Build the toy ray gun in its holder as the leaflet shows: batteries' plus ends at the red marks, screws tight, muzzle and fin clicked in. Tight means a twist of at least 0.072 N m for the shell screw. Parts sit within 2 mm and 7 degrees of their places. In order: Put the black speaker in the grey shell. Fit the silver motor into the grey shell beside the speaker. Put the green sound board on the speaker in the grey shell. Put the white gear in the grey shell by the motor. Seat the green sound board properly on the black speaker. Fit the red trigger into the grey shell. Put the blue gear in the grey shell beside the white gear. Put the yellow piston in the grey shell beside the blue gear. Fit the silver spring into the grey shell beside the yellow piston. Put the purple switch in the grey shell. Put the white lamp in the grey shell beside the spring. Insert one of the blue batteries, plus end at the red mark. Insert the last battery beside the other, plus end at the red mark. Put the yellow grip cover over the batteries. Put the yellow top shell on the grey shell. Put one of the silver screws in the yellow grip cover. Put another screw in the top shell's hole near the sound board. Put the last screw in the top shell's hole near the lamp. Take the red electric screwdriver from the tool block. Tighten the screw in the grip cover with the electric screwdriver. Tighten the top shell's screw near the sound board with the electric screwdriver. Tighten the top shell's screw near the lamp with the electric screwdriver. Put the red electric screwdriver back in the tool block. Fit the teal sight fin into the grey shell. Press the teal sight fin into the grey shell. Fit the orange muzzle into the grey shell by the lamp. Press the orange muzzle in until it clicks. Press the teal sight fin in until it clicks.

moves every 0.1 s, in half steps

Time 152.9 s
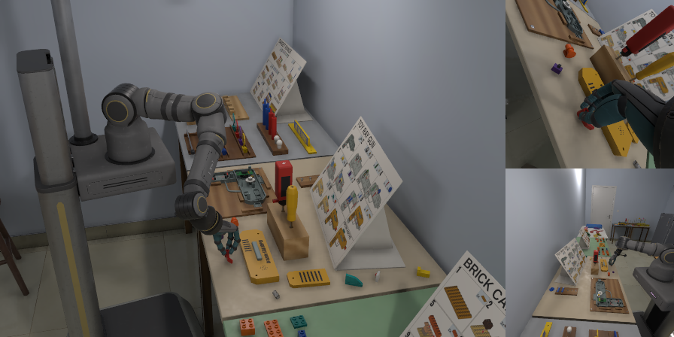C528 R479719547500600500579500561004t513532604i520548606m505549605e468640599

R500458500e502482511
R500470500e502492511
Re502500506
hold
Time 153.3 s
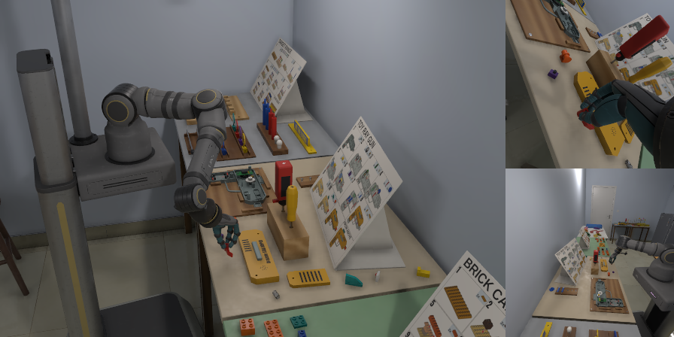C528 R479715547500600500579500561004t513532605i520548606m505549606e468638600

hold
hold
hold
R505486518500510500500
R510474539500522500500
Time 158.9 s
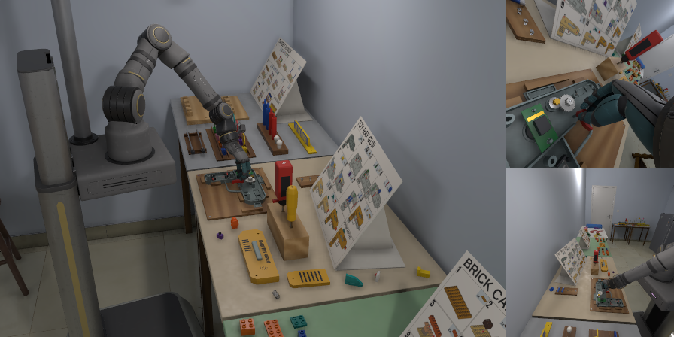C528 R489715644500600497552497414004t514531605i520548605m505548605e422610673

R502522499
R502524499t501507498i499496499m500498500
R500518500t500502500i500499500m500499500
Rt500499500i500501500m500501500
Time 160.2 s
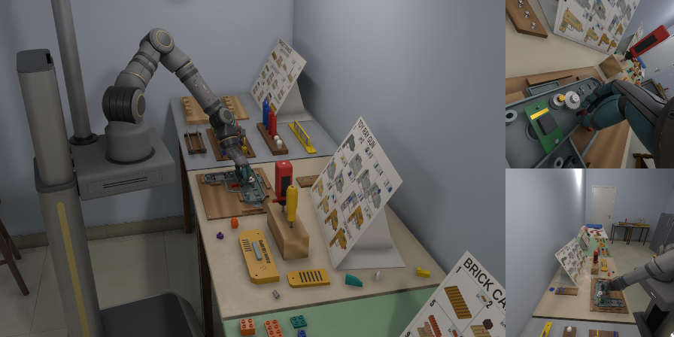C528 R488719643500600497552497414015t514525605i520552606m505552605e423613674

R500466500
R496458498t499501500e489466483
R492458496e485462481
R494470494t500502500m500501500
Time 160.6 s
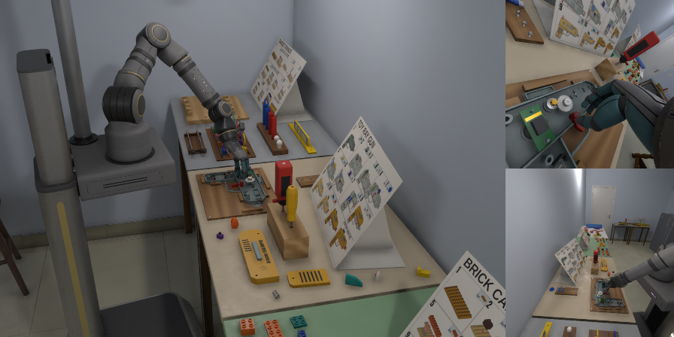C528 R488713643500600497552497414015t513525605i520552606m505552605e421608672

R495484496
Rt500501500
hold
hold
R496498498500520500500
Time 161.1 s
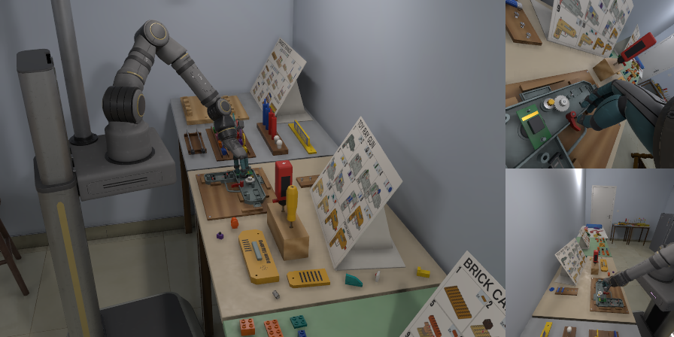C528 R487711643500600497552497414014t513526605i520552606m505553605e420606671

R489500495502540499500
R487500495503554501500
R484502494504560499500
R487502495504560499500
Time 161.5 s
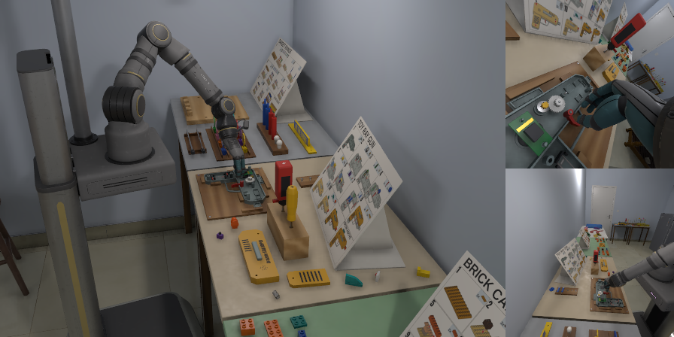C528 R485711642500600498528498404014t513526605i520552606m505553605e422607671

R488506496504556499500
R491514497503540501500
R492524496
R495532496
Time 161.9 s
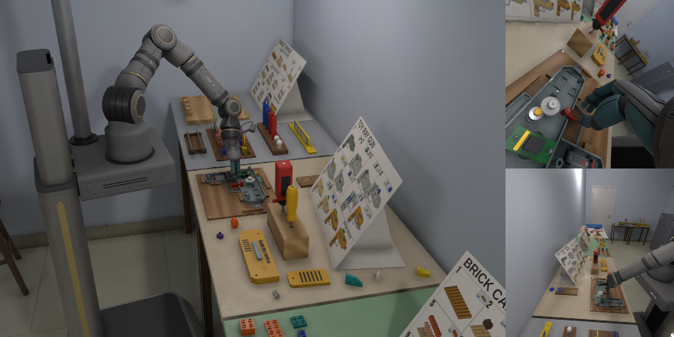C528 R483713642500600500503500400014t513526605i520552606m505553605e426610671

R499534498
R500536500
R501534497
R499524496
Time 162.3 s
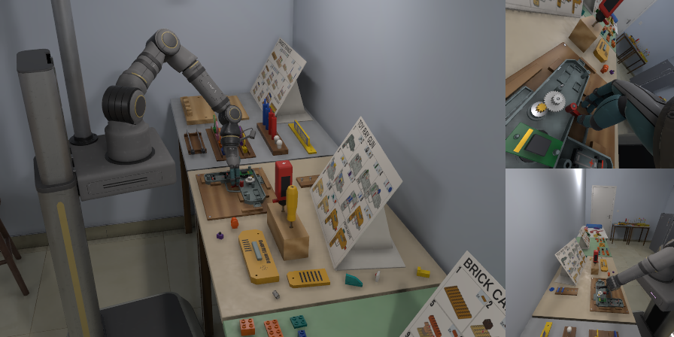C528 R483720642499600500502500400014t513526605i520552606m505553605e428614673

R501512494
R501504494
R500500493
R499494496
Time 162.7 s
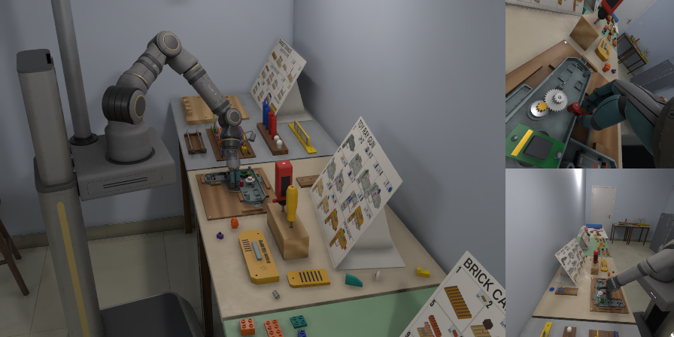C528 R483721641500600500502500400014t513526605i520552606m505553605e429615673

R500486500
R501472502
R501460502
R502452499
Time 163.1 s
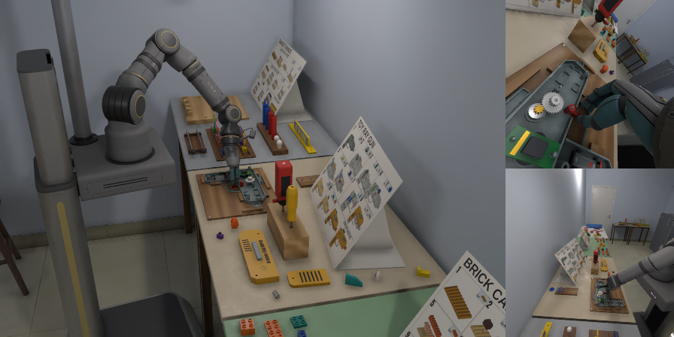C528 R483717641500600500502500400014t513526605i520552606m505553605e428612672

R502452499
R501466497
hold
hold
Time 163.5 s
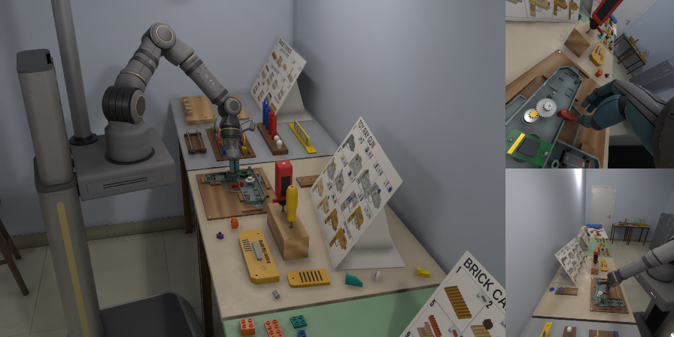C528 R483711641500600500502500400014t513526605i520552606m505553605e425608671

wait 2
Rt500499500i500502500
Rt499492501i499511502m499495497
Rt499479502i497523502m499485480
Rt500469500i495531499m499485468
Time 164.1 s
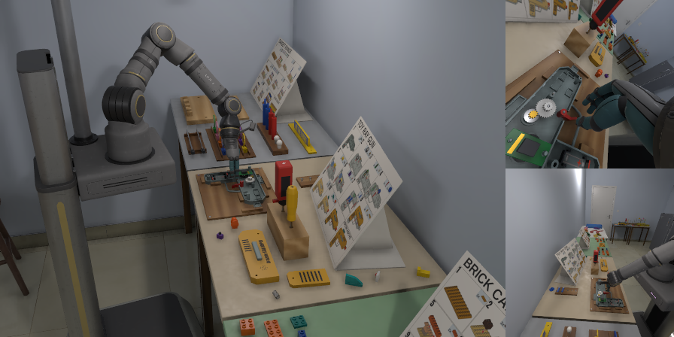C528 R483711641500600500502500400023t512519606i520563608m504546600e425608671

Rt500471497i495526496m501492466
Ri495515496m501497478
hold
Rm500499495
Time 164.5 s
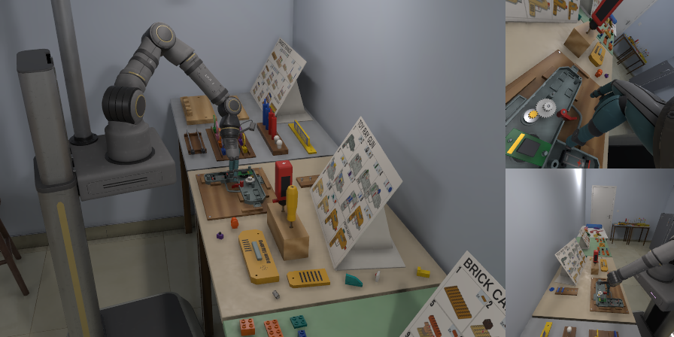C528 R483711641500600500502500400058t512491604i514587604m505536566e425608671

hold
hold
hold
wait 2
R495488528500494500500t501504501i500499500
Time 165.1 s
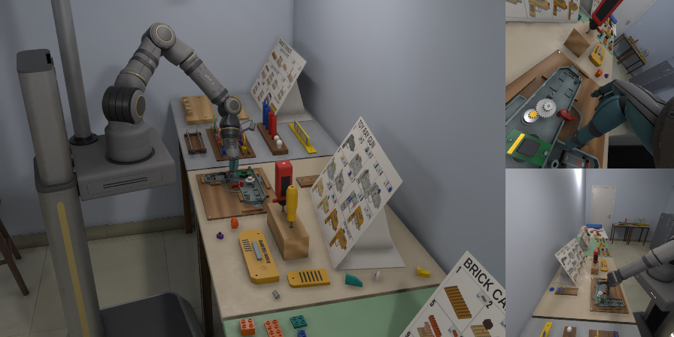C528 R483711641500600500502500400060t512490603i513588604m505536563e425608671

R490478560500486500500t501509499i500494501
R483466593500478500500t500513495i499489495
R477460612500474500500t500514489i500489491
R475456623500472500500t500512488i500491489
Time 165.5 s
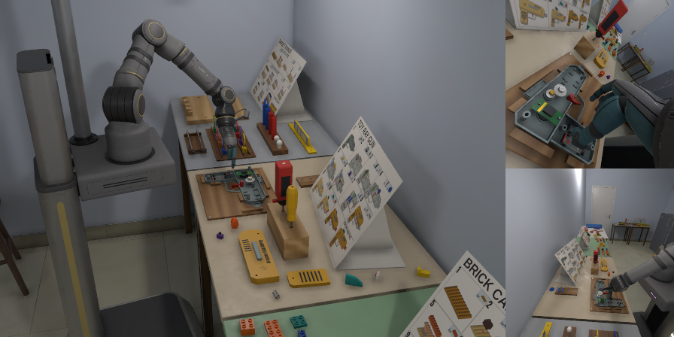C528 R480705657500600500514500401037t513505597i513574600m505536563e418606671

R474456626500472500500t500506492i501492489
R472456627500470500500t500504496i500497494
R472456627500470500500t500502498i500497496
R472454627501470502500t500501500i500501501m500500499
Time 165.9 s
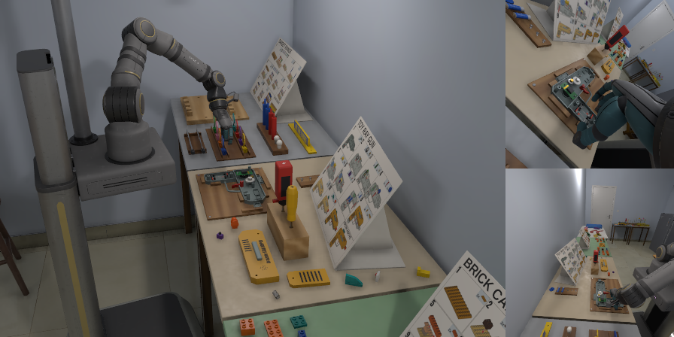C528 R475698678500600499531499405029t513511591i513569592m505536563e411604672

R475454628501472502500t500505499i500495499m500500498
R475454628501470502500t500501500i500499500m500500499
R475456623500472500500i500499499
R477460609500474500500m500500501
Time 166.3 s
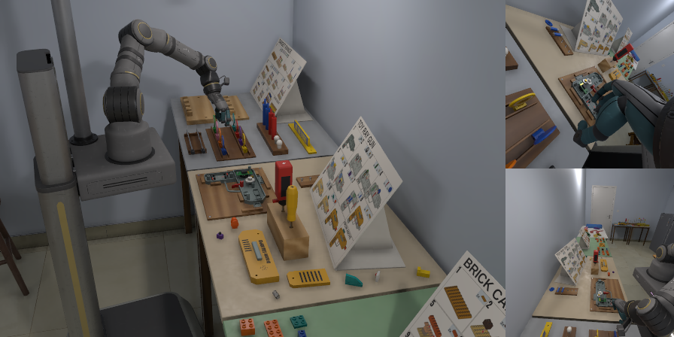C528 R472691697500600499545500410026t513513591i513567592m505536562e408606673

R481468590500478500500
R489480556
R495490528
hold
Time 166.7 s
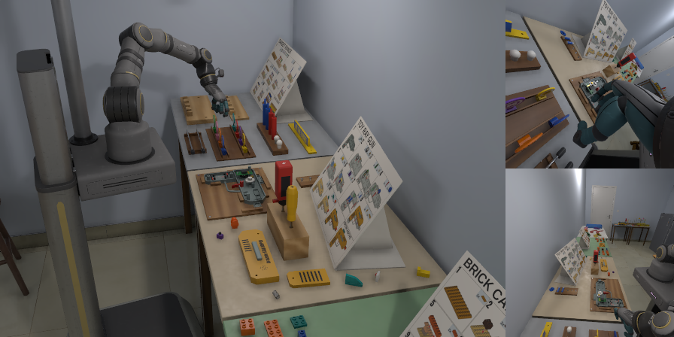C528 R469687709500600499553499415027t513512591i513567592m505536562e407609675

hold
hold
B500499499
B498491490
B493476474
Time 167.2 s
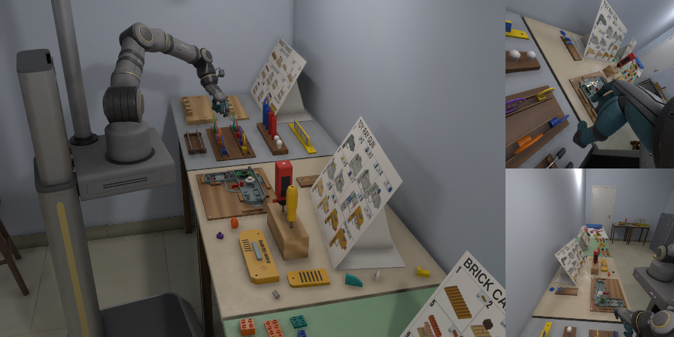C528 R470688708500600499552499415027t513512591i513567592m505536562e408609673

B489463460
B487457454
B488460457
B491471468
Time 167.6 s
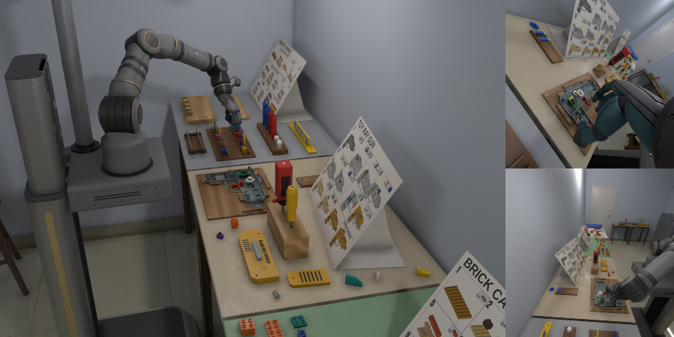C528 R483687678500600500541500409027t513512591i513567592m505536562e417609653

B496486484
B504494496
R501502504500500500500 B514492500
B524486500
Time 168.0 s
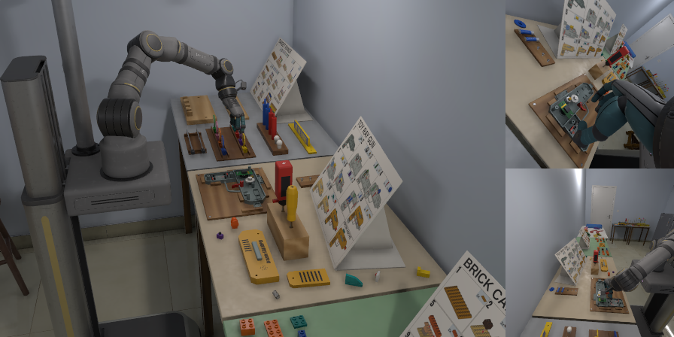C528 R487687672500600499538499408027t513512591i513567592m505536562e421609648

B534480500
B542475500
B548471499
B553469499
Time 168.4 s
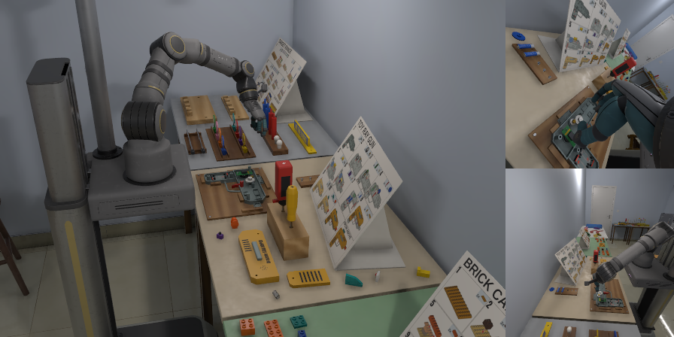C528 R503687666500600500538500408027t513512591i513567592m505536562e440609641

B555467499
B555467499
B553468499
B550470500
